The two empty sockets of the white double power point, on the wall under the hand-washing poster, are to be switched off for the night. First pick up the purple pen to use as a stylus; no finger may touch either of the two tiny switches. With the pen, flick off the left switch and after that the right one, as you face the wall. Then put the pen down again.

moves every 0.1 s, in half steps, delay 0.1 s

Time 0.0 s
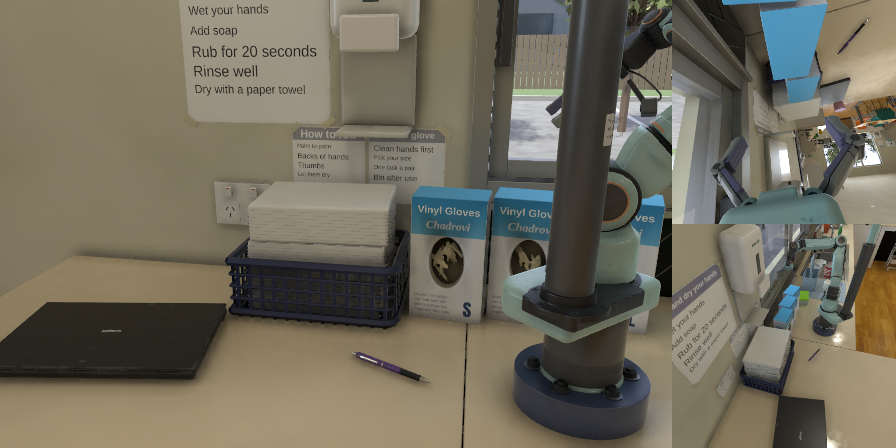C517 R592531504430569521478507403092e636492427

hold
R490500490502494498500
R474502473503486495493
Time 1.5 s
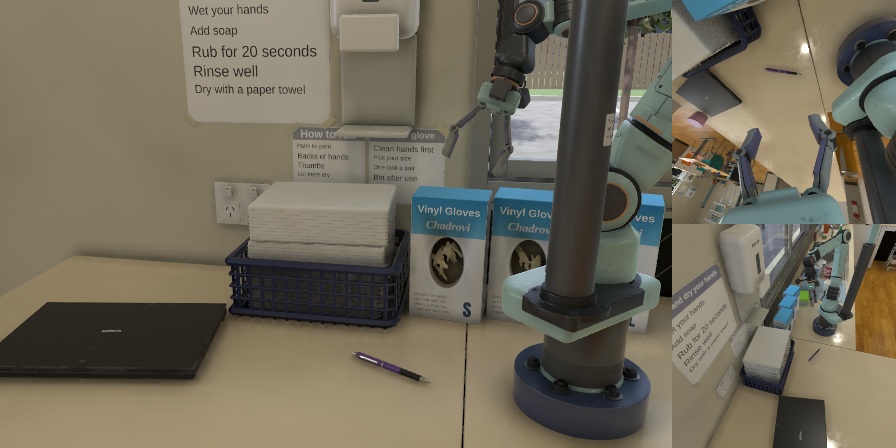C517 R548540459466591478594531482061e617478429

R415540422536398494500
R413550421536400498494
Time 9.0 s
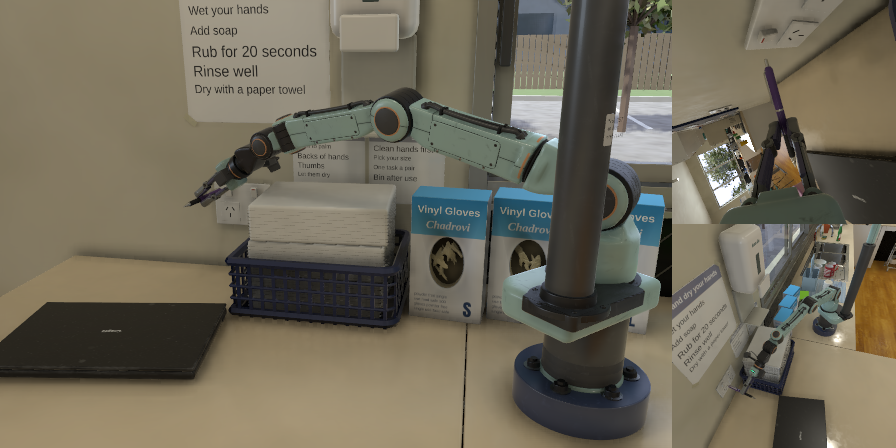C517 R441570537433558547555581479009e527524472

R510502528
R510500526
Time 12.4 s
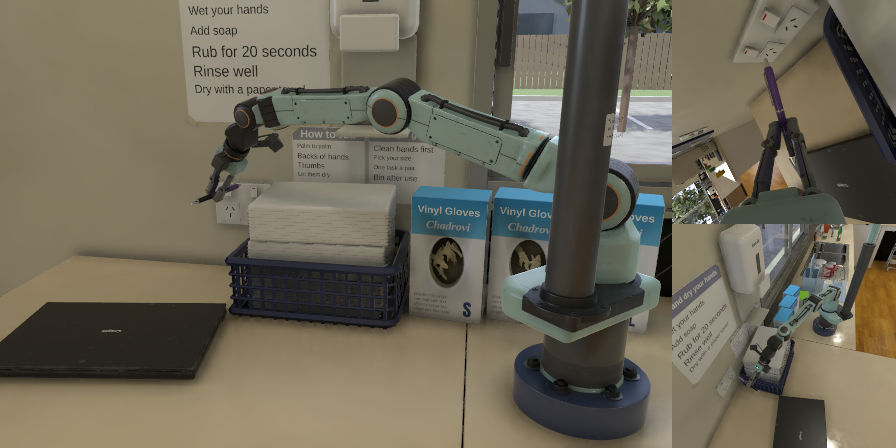C517 R447566530456576548568563463009e525521467

R505496466500496498500
R514494433501488494500e505430448
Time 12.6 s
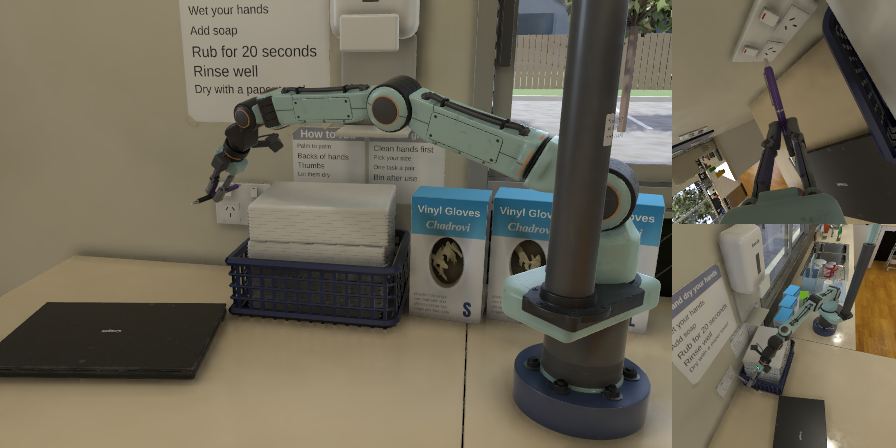C517 R448566529456576548568563463009e525520467

R521494401501476487500
R529492373504464481500
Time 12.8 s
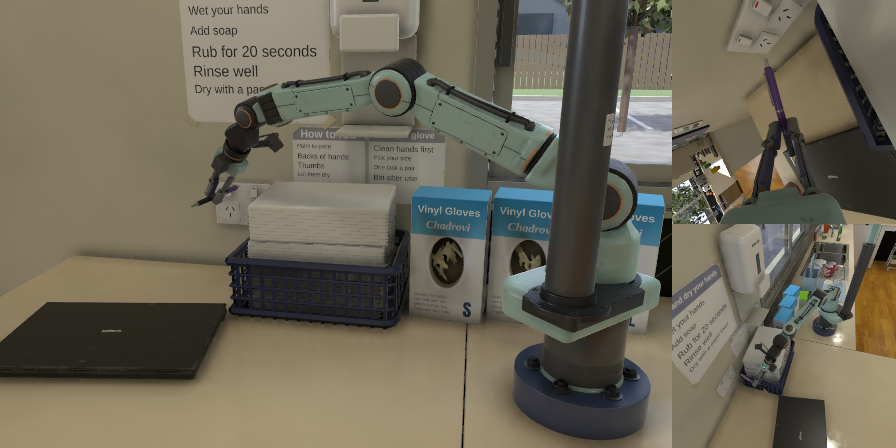C517 R449565522455577546572561467009e525514463

R536494355505456476500
R544498347506448472500
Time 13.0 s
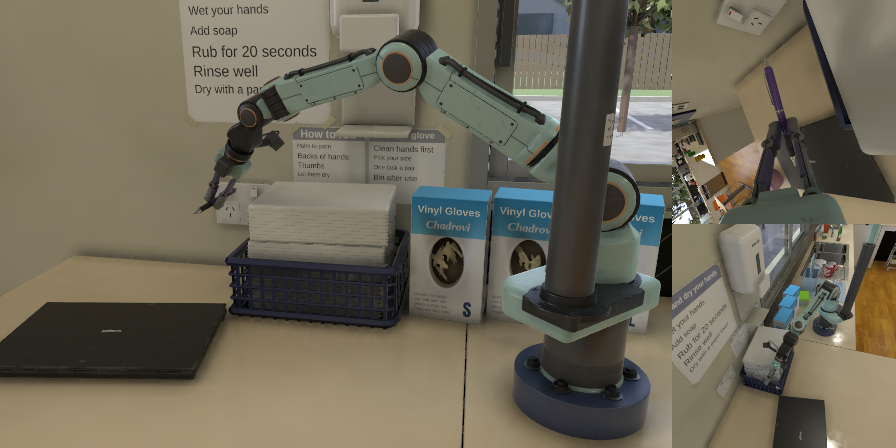C517 R452564509455579541579557477009e527505455

R551504348505444468500
R559508350507440466500
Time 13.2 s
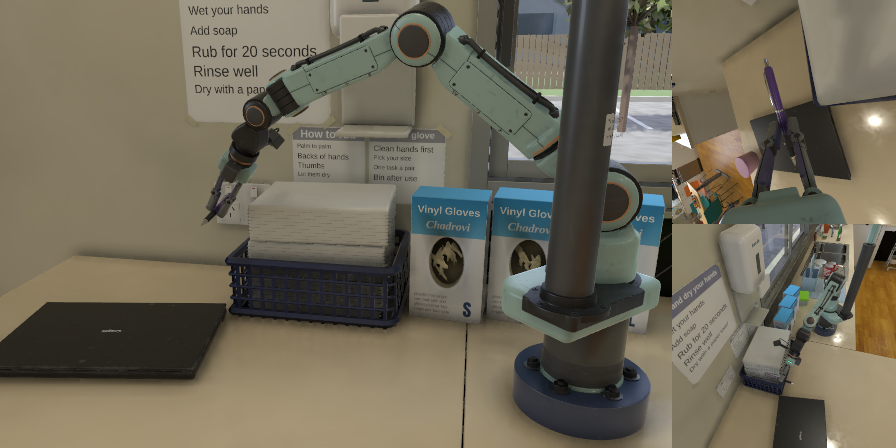C517 R456564495455582536586550493009e531497447

R571516356507436466500e547448434
R585524367507434466500
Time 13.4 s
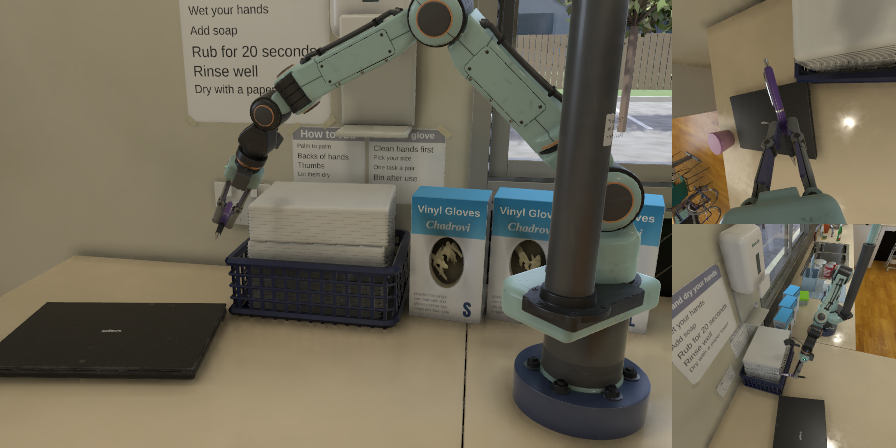C517 R462565481458586529591541511009e535491440

R599536380507434466500
R614548401507440466500
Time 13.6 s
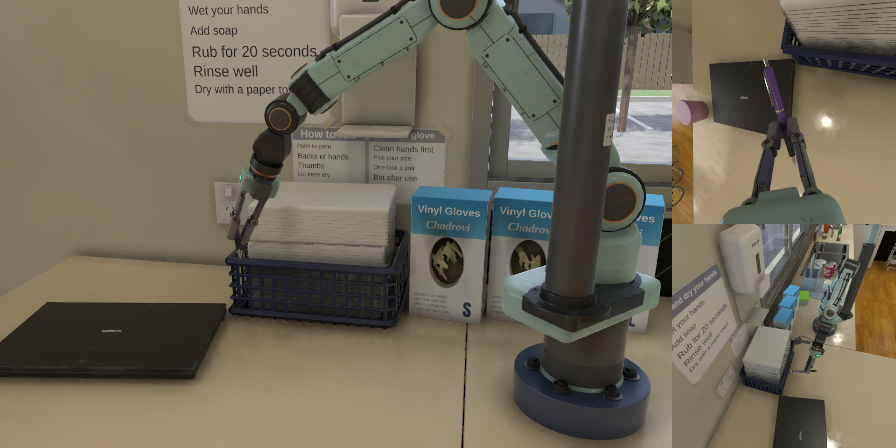C517 R470567468462590522590530532009e540486435

R625560427507446468500
R635568452506452470500
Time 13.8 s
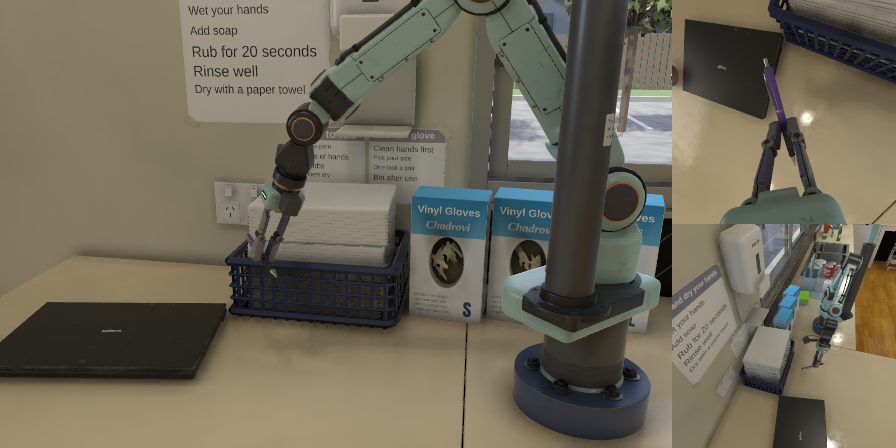C517 R484573458469594517583518553009e547482431

R640574474502460473500
R638578486501466475500
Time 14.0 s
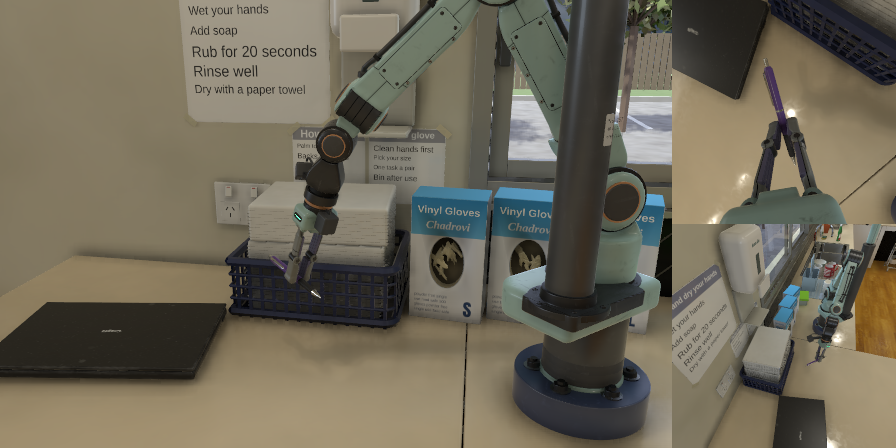C517 R494579455474595515578512562009e548481430

R631582490499472478500
R616588489500478482500
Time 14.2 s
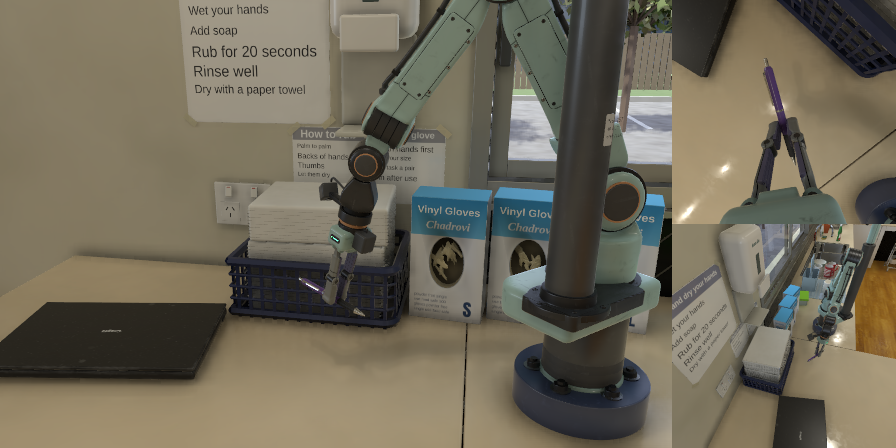C517 R507586454479597513571506570009e550480431

R594596490499482484500e432544498
R568594491500488490500
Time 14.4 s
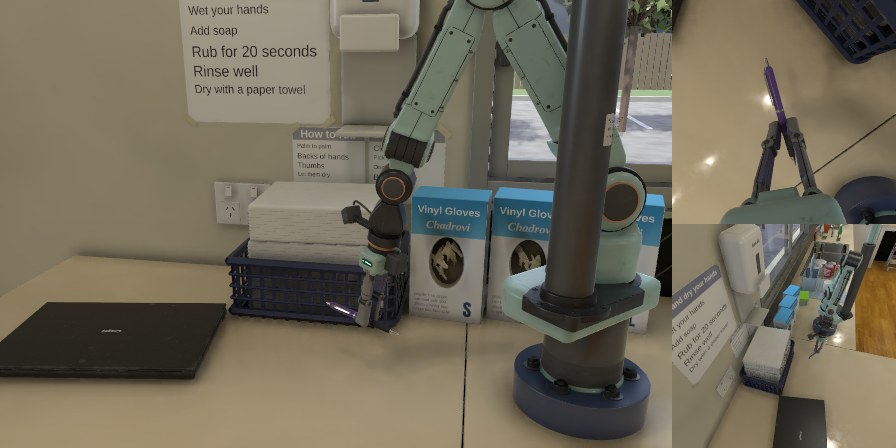C517 R517595453484598511567502575009e547481431

R542582495499492494500
R521562495
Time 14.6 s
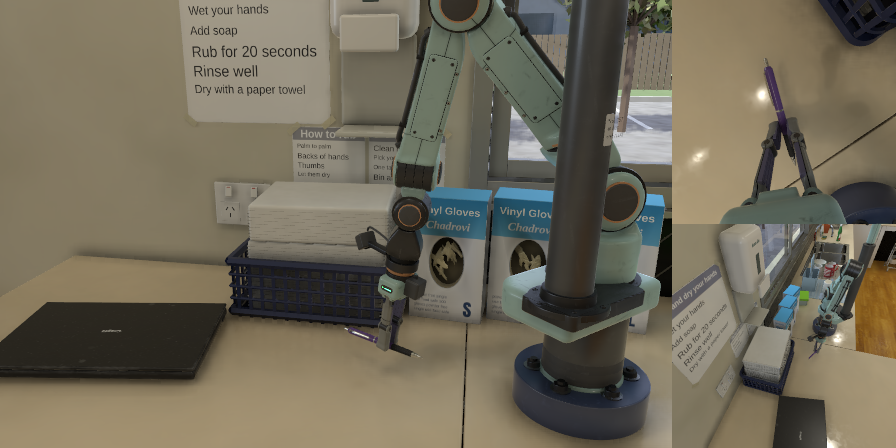C517 R524605452487599510563500577009e535490431

R510544498
R504526499
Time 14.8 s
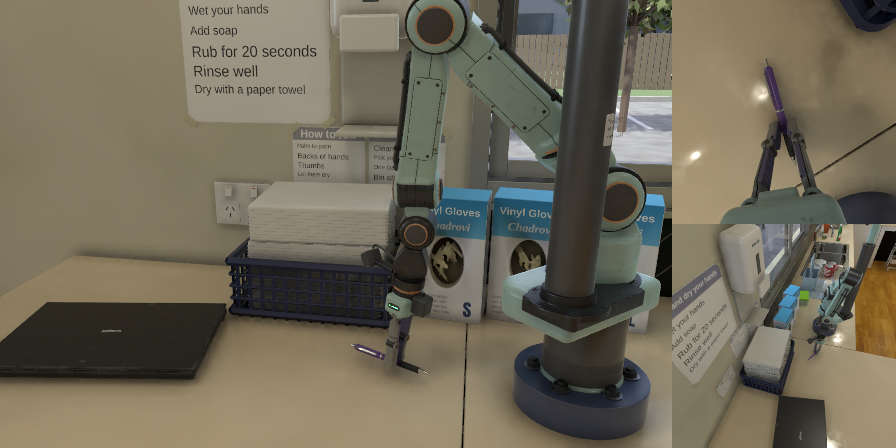C517 R525609452487599510563500578009e533493432

hold
hold
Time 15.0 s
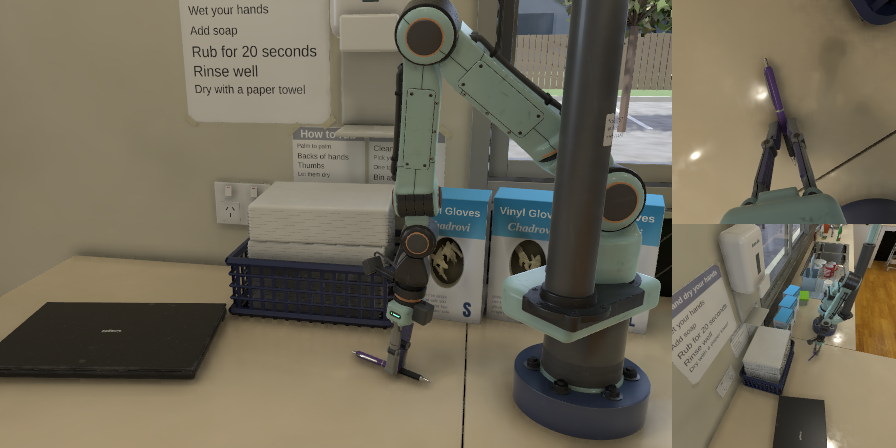C517 R525611452487599510563500578009e530496432

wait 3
R498500500500500500525
hold
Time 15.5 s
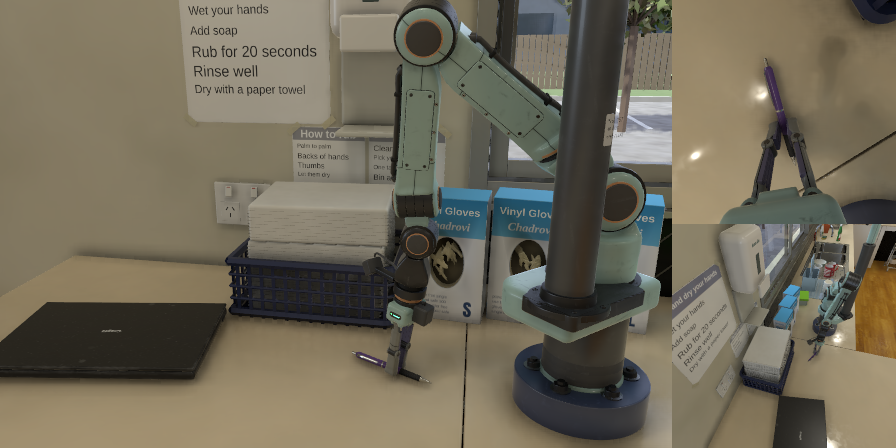C517 R525611452487599510563500578009e530496432

hold
hold
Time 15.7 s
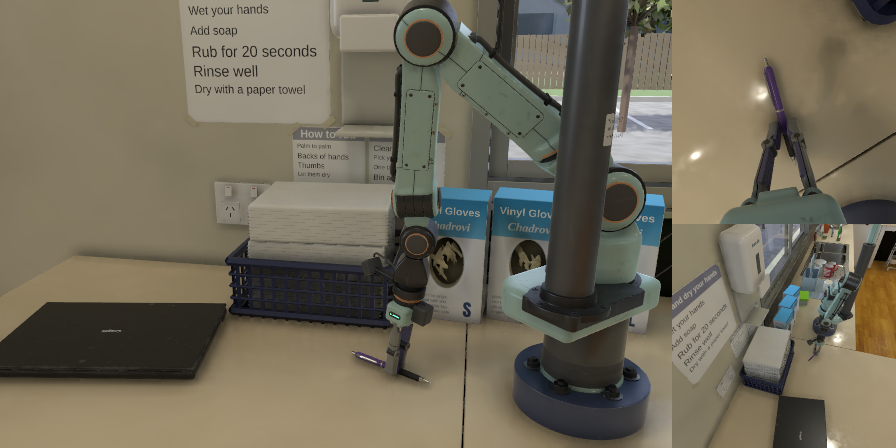C517 R525612452487599510563501578018e530496432

hold
hold
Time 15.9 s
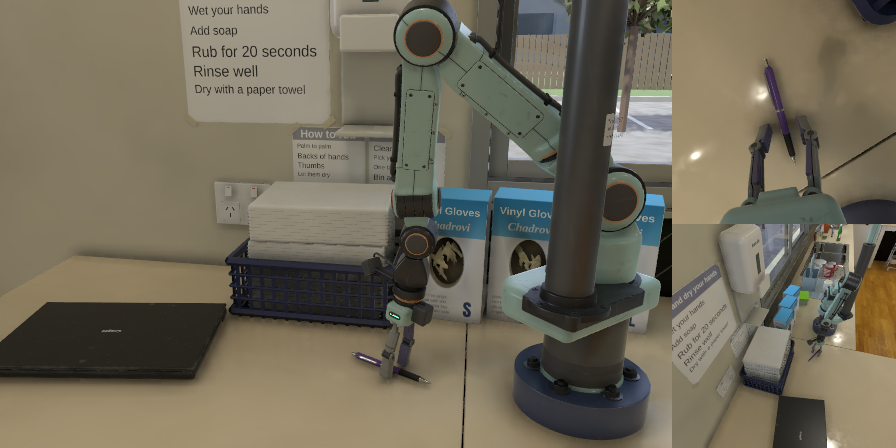C517 R525612452487599510563501578034e530496432

R500486500500500500505
R500464500
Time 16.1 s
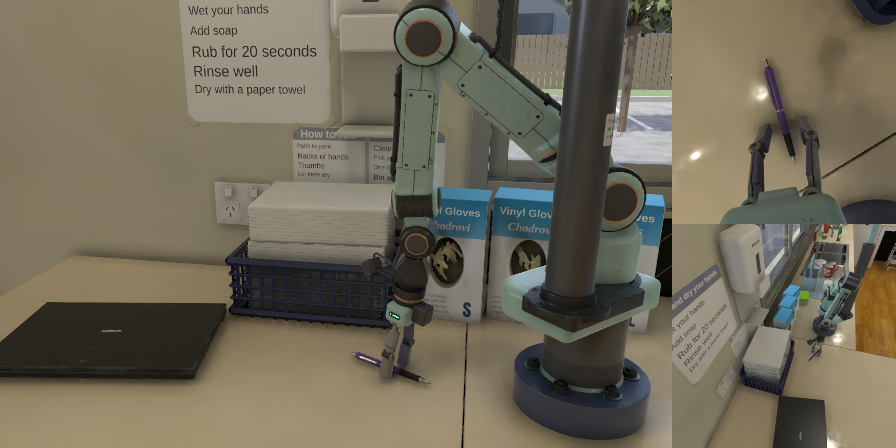C517 R525611452487599510563501578036e530496432

R498434500502500500510
R492408500
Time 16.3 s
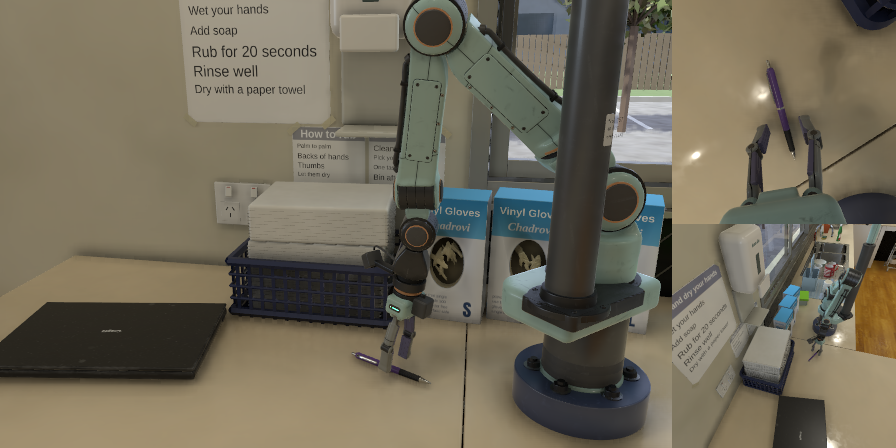C517 R525605452487599510563500578047e536490432

R490400500500500500503
R490412500
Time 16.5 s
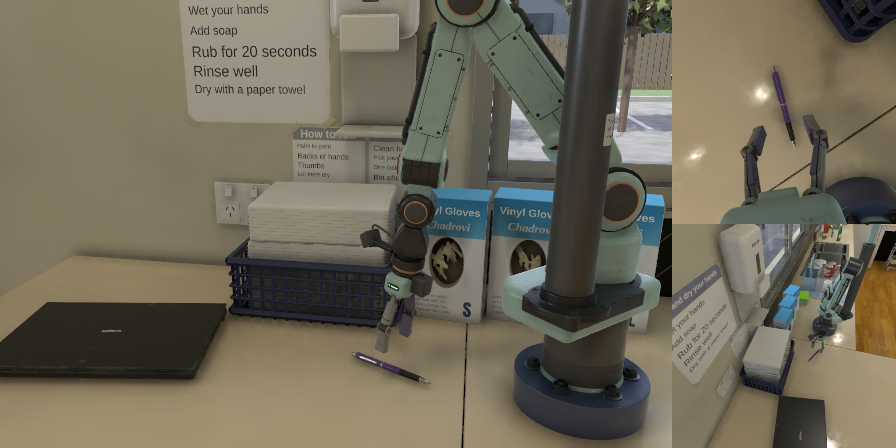C517 R524596452487599510563500578050e546482431

R494440499
R496470499
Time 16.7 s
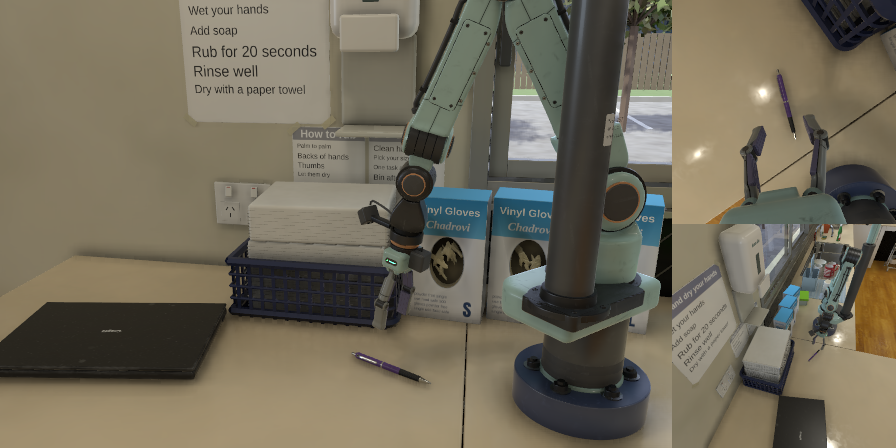C517 R523589452487599510563500578050e554478432

hold
hold
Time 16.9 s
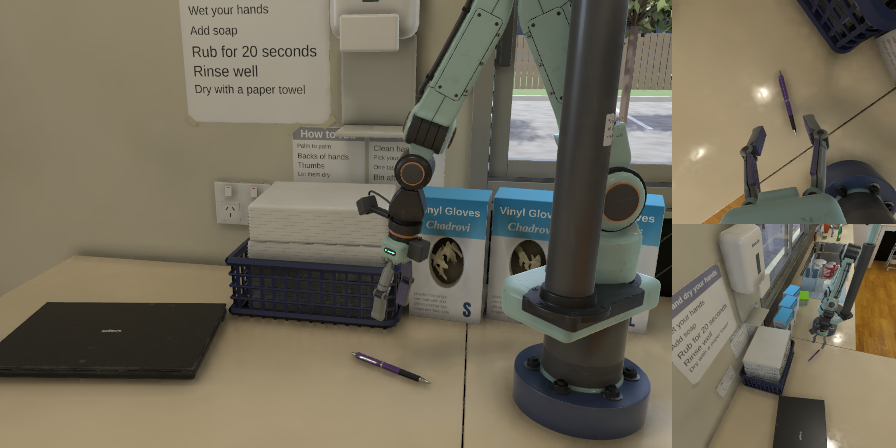C517 R523588452487599510563500578050e555477432

hold
hold
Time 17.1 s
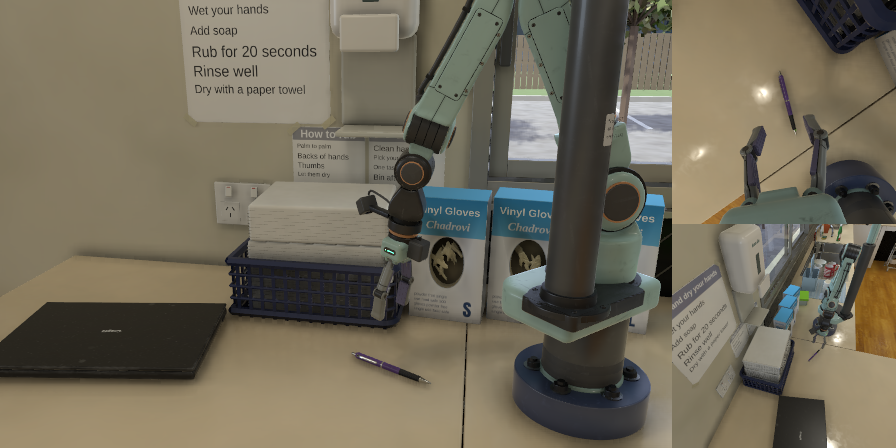C517 R523588452487599510563500578050e555477432

hold
hold
